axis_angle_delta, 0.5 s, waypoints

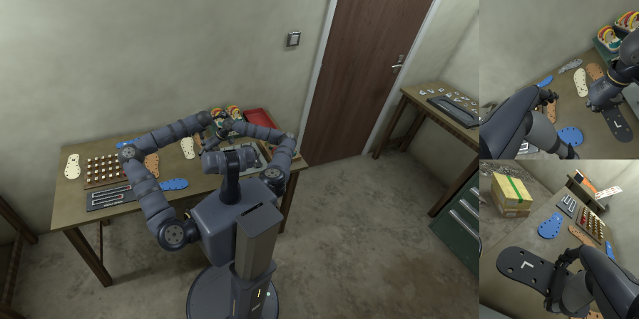R 519 -186 55, 1 1 -100, 28 96 2, 62, tips 15 8 125, 24 84 126, 6 87 125, -10 41 57, -22 41 52. L 468 -92 259, 0 0 -100, -100 0 0, 96, tips 15 12 123, 21 -106 124, 4 -106 125, -13 -107 122, -28 -104 102. Base. Camera -463 356 1143, 57 -43 -70, -57 -82 4

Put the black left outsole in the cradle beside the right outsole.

right position: -0.9 -10.6 0.0; rotation: -0.13 0.06 -0.99 3.1; gripper: 4.8; thumb: 0.0 1.4 0.0; index: -0.1 -0.6 0.0; middle: 0.0 -0.9 -0.1; ring: -0.1 0.0 0.0; little: 0.1 -0.1 0.0
left position: 0.0 0.0 0.0
base: 0.0 0.0 0.0
